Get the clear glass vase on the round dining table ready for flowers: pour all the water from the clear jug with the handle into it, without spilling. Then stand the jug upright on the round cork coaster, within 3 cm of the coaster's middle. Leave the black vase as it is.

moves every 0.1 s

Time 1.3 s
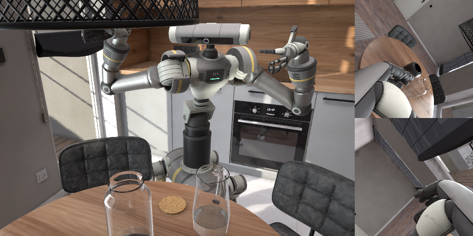C520 R432513508522513403403495477080t513490603i518589604m503590605r489590602l476588586e420581579 L587536502401504491490462592081t513510603i518411604m503411605r489410602l476412586e650600549

hold
Rt506503501i500503499m500501500
Rt531522501i501508497m500508499r500503499
Rt549548489i503521488m500521494r499511496l498504498
Rt542569472i504526481m500528489r497523487l495508494
Rt509575461i504523481m500525486r496526483l492513488
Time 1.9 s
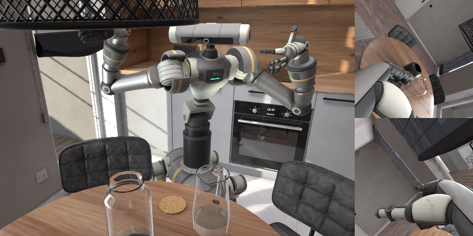C520 R432513508522513403403495477064t561532595i520608594m503610600r488602598l475590584e420581579 L587536502401504491490462592081t513510603i518411604m503411605r489410602l476412586e650600549

Rt489553469i502512488m500518487l492512488
Rt483528484i501504495m501508493r498509492l495506494
Ri500499500m501502498l497503497
Ri499485508m500490507r500497502l499500499
Rt501498502i498466508m500470512r502481511l501493504
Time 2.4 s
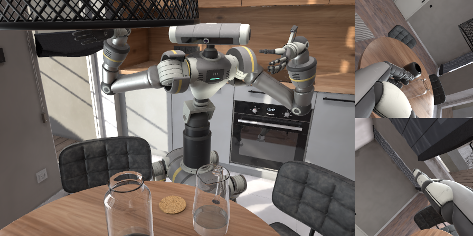C520 R432513508522513403403495477020t551585563i522613590m504623591r485619584l467600576e420581579 L587536502401504491490462592081t513510603i518411604m503411605r489410602l476412586e650600549

Rt502497503i498457500m500455506r503461511l504476508
Rt503497502i499468493m500461499r503457502l505464503
Rt503497501m500475493r502469496l504470497
Rr501485496l502483495
Rt501498501r500493497l501495497
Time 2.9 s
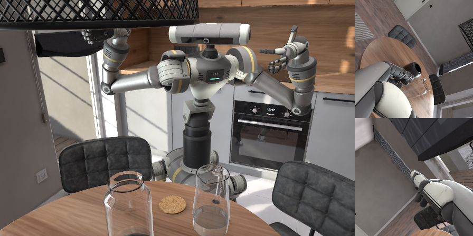C520 R432513508522513403403495477000t554581566i520568589m504572594r489570591l473561579e420581579 L587536502401504491490462592081t513510603i518411604m503411605r489410602l476412586e650600549

Rr500496498l501497497
R503503496505496497500
R507507490513490493500
R510511485520486489500
R512514482525483486500
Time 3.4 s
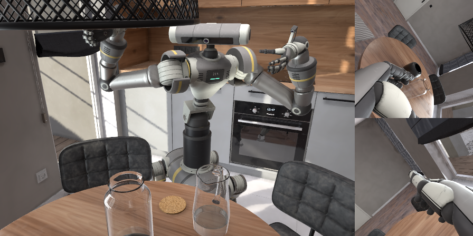C520 R435516504536527411407510465000t554580567i520568589m504571593r489566589l474558576e418574577 L587536502401504491490462592081t513510603i518411604m503411605r489410602l476412586e650600549

R515517481529481484500
R519519480533480482500e495460493
R521520481536480480500e498454499
R522521483536482479500e500454495
R523521484536483479500e501457487
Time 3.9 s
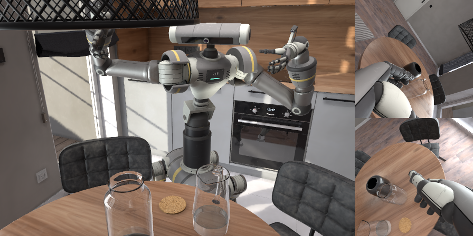C520 R447527496577548457436566460000t554580567i520568589m504571593r489566589l474558576e416552573 L587536502401504491490463592081t513510603i518411604m503411605r489410602l476412586e650600549

R524521484537484479500e501463476
R526521485538485479500e501467470
R527521486538486479500e501477463
R528521487538488478500
R530522485538489478500
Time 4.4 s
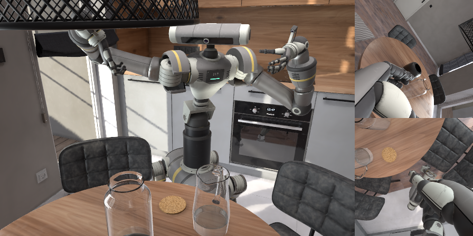C520 R462538489597521509478597510000t554580567i520568589m504571593r489566589l474558576e416538555 L587536502401504491490462592081t513510603i518411604m503411605r489410602l476412586e650600549

R531523484538490479500
R531522485537491480500
R529521486533493482500
R526519487528494485500
R518513491519496490500
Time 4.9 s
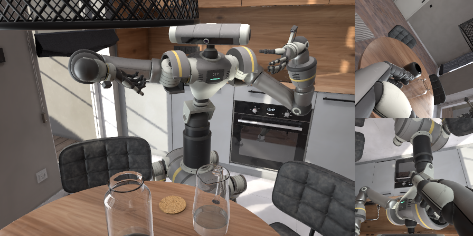C520 R478548481593473523505574567000t554580567i520568589m504571593r489566589l474558576e417546532 L587536502401504491490462592081t513510603i518411604m503411605r489410602l476412586e650600548

R507505497508499496500
hold
R500500501
hold
hold
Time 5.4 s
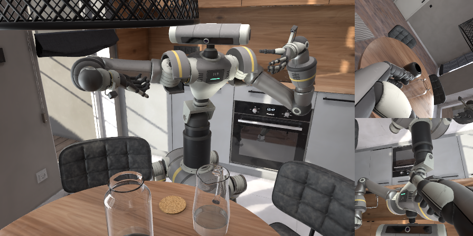C520 R480549480592468522507568573000t554580567i520568589m504571593r489566589l474558576e417548530 L587536502401504491490462592081t513510603i518411604m503411605r489410602l476412586e650600549

R509506496509498495500
R519513492518496491500
R525520488524495488500
R528523487528495485500
R533526487531493483500
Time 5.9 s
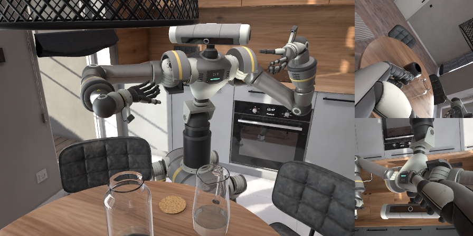C520 R490556475583445513511538592000t554580567i520568589m504571593r489566589l474558576e420557519 L587536502401504491490462592081t513510603i518411604m503411605r489410602l476412586e650600548

R536529487534491482500
R537531486535490480500
R536530487535490479500
R535530489534489478500
R533530490533489476500
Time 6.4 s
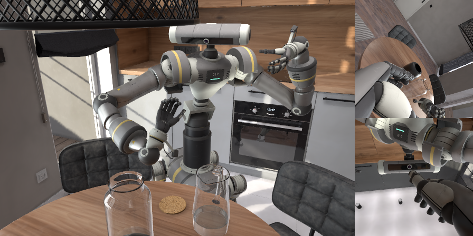C520 R508572467555419481493472596000t554580567i520568589m504571593r489566589l474558576e434585503 L587536502401504491490462592081t513510603i518411604m503411605r489410602l476412586e650600548

R530530490533489475500e539551488
R528530491532489474500e542555499
R527530492530489472500e547565515
R524531492529490471500e551568529
R522532492528491470500e554561535
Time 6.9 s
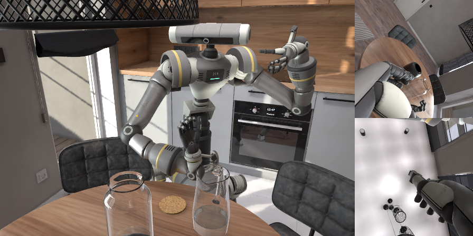C520 R522587461524421444454440566000t554580567i520568589m504571593r489566589l474558576e458618507 L587536502401504491490463592081t513510603i518411604m503411605r489410602l476412586e650600549

R521533494528493468500
R520533495527495467500
R520533496526496467500
R519534498525498468500
R518533500523500470500e546513520
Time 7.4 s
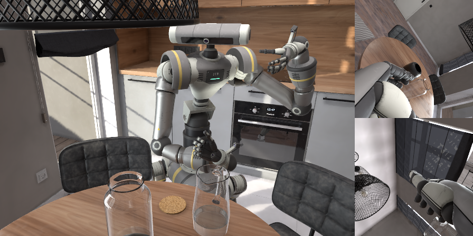C520 R532609456488459410412463529000t554580567i520568589m504571593r489566589l474558576e488637522 L587536502401504491490462592081t513510603i518411604m503411605r489410602l476412586e650600549

R517529502521502473500e541507517
R515525503518503477500e537504516
R512520503515504482500e529503513
R509516503512503486500
R508514502510503488500
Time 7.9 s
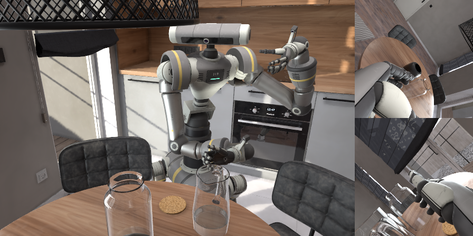C520 R539623457474496404404493526000t554580567i520568589m504571593r489566589l474558576e506639529 L587537502401504491490462592081t513510603i518411604m503411605r489410602l476412586e650600549

R507511502509503489500
R505506501505502493500
hold
hold
R499500500
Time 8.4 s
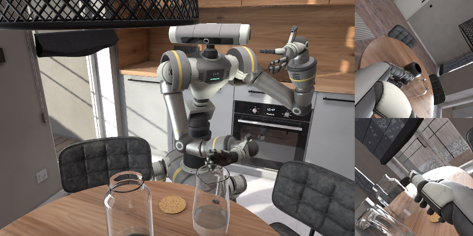C520 R541627458471507405404501529000t554580567i520568589m504571593r489566589l474558576e512639531 L587536502401504491490462592081t513510603i518411604m503411605r489410602l476412586e650600549

hold
R500500500
R499499497
R496499491e500499500
R493500485498500501500
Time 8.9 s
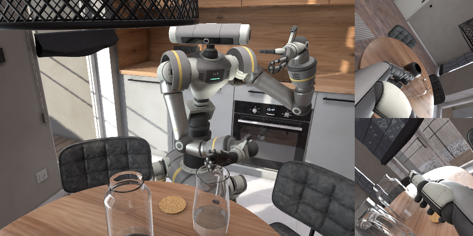C520 R541626457471507405404501529000t554580567i520568589m504571593r489566589l474558576e512639531 L587536502401504491490462592081t513510603i518411604m503411605r489410602l476412586e650600549

R492500482496501502500
R492500478495502502500e502497491
R493500475494502502500
R495499475495501502500
R497499476497501502500
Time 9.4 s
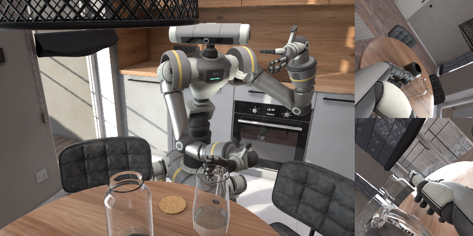C520 R536626444468497405405500532000t554580567i520568589m504571593r489566589l474558576e512637525 L587536502401504491490462592081t513510603i518411604m503411605r489410602l476412586e650600549

R501500479
R505500483499500500500
R507499487
R507499492e504494489
R506500496e501496490
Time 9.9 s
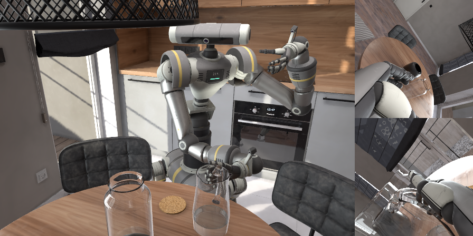C520 R539625435468495406405500532000t554580567i520568589m504571593r489566589l474558576e516633518 L587536502401504491490462592081t513510603i518411604m503411605r489410602l476412586e650600549

hold
hold
hold
hold
R500500500i499492496m500491496r501492496l501493497
Ri499489494m500487494r501489493l501491495
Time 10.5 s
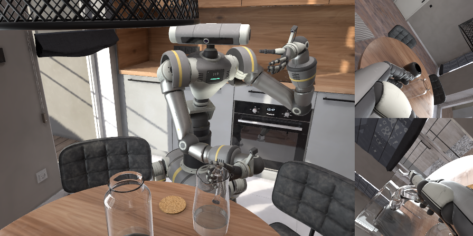C520 R539626435468495405405500532000t554580567i519566588m504569592r489564588l474556575e516633517 L587536502401504491490462592081t513510603i518411604m503411605r489410602l476412586e650600549

Ri499490494m500488493r501489493l501491494
Ri500491493m500490492r500490492l501493493
Ri500492492m500491491r500491492l500501501
Ri500493492m500492491r500493491
Ri500494492m500494491r500494491
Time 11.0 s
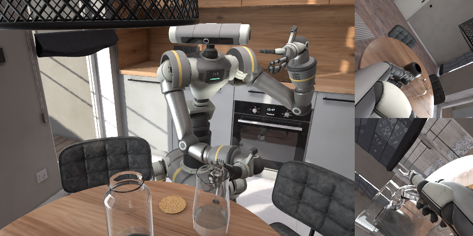C520 R539626435468495405405500532000t554580567i519550575m504551579r490547575l475549572e516633517 L587536502401504491490462592081t513510603i518411604m503411605r489410602l476412586e650600549

Ri500495491m500495490r500495491
Ri500495491m501494490r500495490
Ri500495491m500494490r500495490
Ri500499498m500495490r500500499
Rm500501500r501500500l500498499
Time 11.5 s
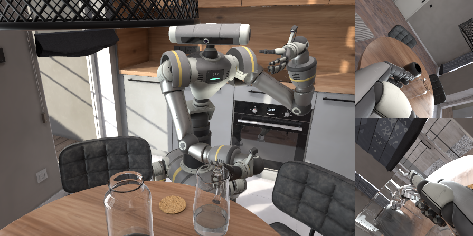C520 R539626435468495405405500532000t554580567i519543564m504543565r490540562l475550573e516632517 L587536502401504491490462592081t513510603i518411604m503411605r489410602l476412586e650600549

Ri500500499m500500499r500500499l500498498
Ri500500499m500500499r500500499l500498498
Rt498502500i500499498m500500498r500499498l500498498
Ri500499498m500500498r500499498l500498498
Rm500500498l500498498
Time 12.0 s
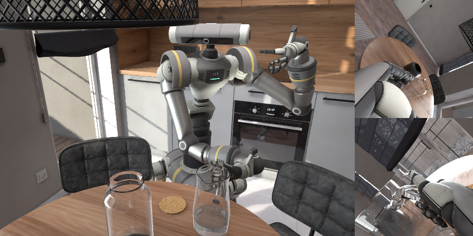C520 R539626435468495405405500532000t554581567i519543564m504543562r490541563l475547570e516632517 L587536502401504491490462592081t513510603i518411604m503411605r489410602l476412586e650600549

Rt499500500i500499497m500500497r500499497l500498498
R501496501t501499500
R500490501i500499497m500500497
R499484502m500500497r500499498l500499499
R497479502i500499497m500500497r500500498
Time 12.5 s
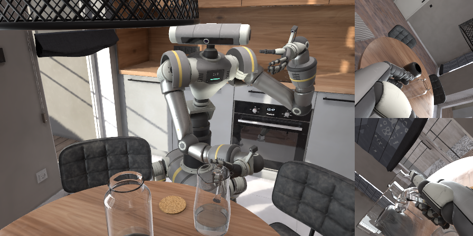C520 R539623435468495405405500532000t554581567i519542562m504543558r490539560l475545568e516633517 L587536502401504491490462592081t513510603i518411604m503411605r489410602l476412586e650600549

R494475501501500500500t497501500m500500497r500500498
R490472501503501500500r500500498l500499499
R484466502506502501500t496502499m500500497r500500498e489498494
R477461503509502501500t496502499r500500498e486498492
R469461503511503501500t496502499i501501495r500500498l501499499e485498492
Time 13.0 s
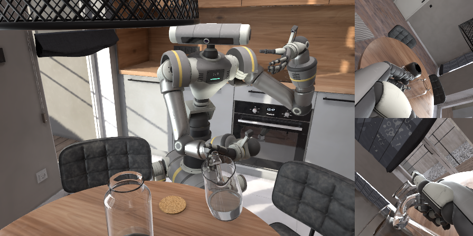C520 R531607435466504406406495534000t550583566i518539563m504541556r490539557l475544566e511632514 L587536502401504491490463592081t513510603i518411604m503411605r489410602l476412586e650600549

R464465504513504501500i501501495m500500497r500500498
R461466504513503501500t498501500r500500498e493501499
R459468505513503501500r500500498l500499499e494501499
R459470506512504501500t499500500r500500498
R458472505512503501500m500500497r500500498l500499499
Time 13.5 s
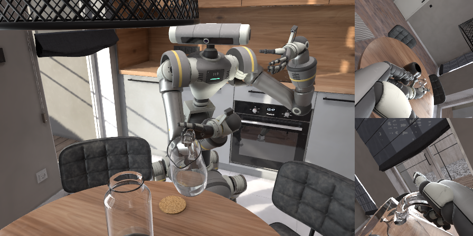C520 R509591438460527413409484537000t546584566i519539562m504540555r490540554l476543565e505632512 L587536502401504491490462592081t513510603i518411604m503411605r489410602l476412586e650600549

R457474505512503501500l500499499
R456476506512503501500i500501495r499500498l500499499e481493487
R455478507513503501500t499500500m500500497l500499499e482493488
R454480507514504501500r500500498l500499499e493495492
R457483507514504501500i501501496l500499499e496496493
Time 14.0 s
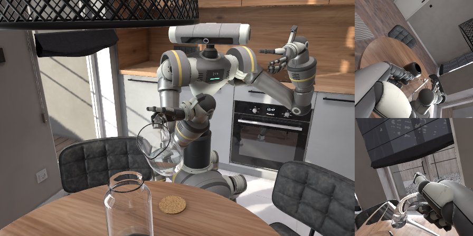C520 R484580441454546424411472537000t545584566i518538560m504539553r489539552l476541564e497629506 L587536502401504491490462592081t513510603i518411604m503411605r489410602l476412586e650600549

R461487507513503500500m500501497r500500498l500499499e500497494
R467491506512503500500l500499499e503498495
R477495506510503500500i500501496l500499499e499498495
R487497504507502500500m500501497r500500498l500499499e496498496
R495497502504501500500l500499499e498499497
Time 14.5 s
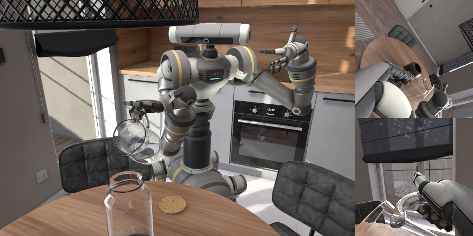C520 R468577445450558436413464535000t545584566i518537558m504539552r490538551l476540562e495628505 L587536502401504491490462592081t513510603i518411604m503411605r489410602l476412586e650600549

Ri501501496l500499499
R502497501502500499500m500501497r500500498l500499499
Rl500499499
Rt502499500i500501496
R500497500503500498500t505498501m500501497r500501498l500499499
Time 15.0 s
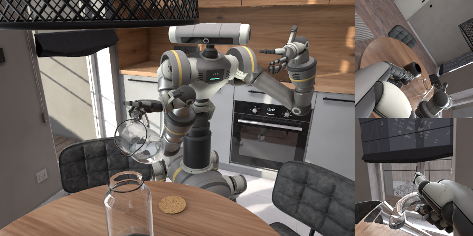C520 R468577445450559437414464535000t545584566i519536557m504538551r490538550l476538561e495627504 L587536502401504491490462592081t513510603i518411604m503411605r489410602l476412586e650600549

R500496499505500498500t507498501
R500494497507500499500t507497501i501501496l500499499
R501493496508500499500m500501497
R501494495509500499500l500500499
R502495493511501499500r500501498l500500499
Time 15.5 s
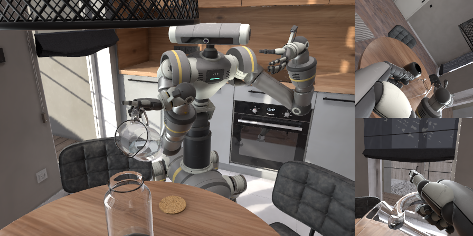C520 R468576442450566444413461531000t554580567i519535555m504538551r490538550l476537559e496624500 L587536502401504491490462592081t513510603i518411604m503411605r489410602l476412586e650600549

R502496492512501499500i500501497m500501497e515492490
R503497493512500499500l500500499e519493492
R504497493512500499500e511493492
R502497493511500499500i500501497l500500499e505492491
R501497493510500499500l500500499e502493492
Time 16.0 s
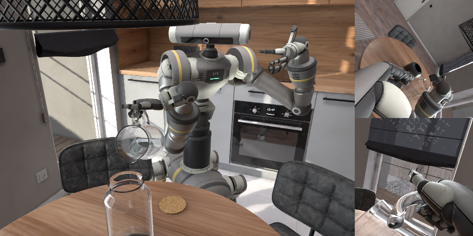C520 R468576438449575458414455523000t554580567i518535555m504537550r490537550l476538558e501620495 L587536502401504491490462592081t513510603i518411604m503411605r489410602l476412586e650600549

R501497494509501499500r500501497e502494492
R501496495508501499500i501501497l500500499
R501496497507500498500l500500499
R501496499505500498500
Ri500501497l500500499
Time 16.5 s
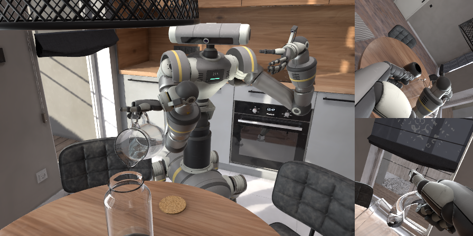C520 R468576435449580467414453519000t554580566i519535554m504537550r490536550l476538557e502617492 L587536502401504491490462592081t513510603i518411604m503411605r489410602l476412586e650600549

Rl500500499
hold
Rl500500499
hold
Rl500500499
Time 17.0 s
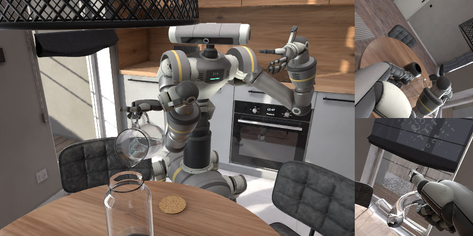C520 R468577435449580467414453519000t554580566i518534554m504537550r490536550l476538555e502617492 L587536502401504491490462592081t513510603i518411604m503411605r489410602l476412586e650600549

Rl500500499
R501496502
Rl500500499
hold
Rl500500499
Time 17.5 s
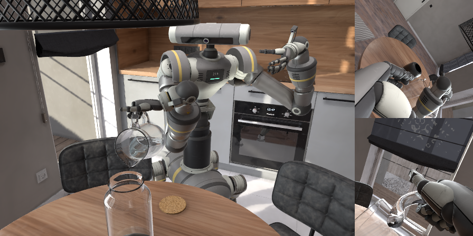C520 R468576436449580467414453519000t554580566i518534554m504537550r490536550l476537555e502617492 L587536502401504491490462592081t513510603i518411604m503411605r489410602l476412586e650600549

hold
hold
Rl500500499
R501497501503500499500
hold
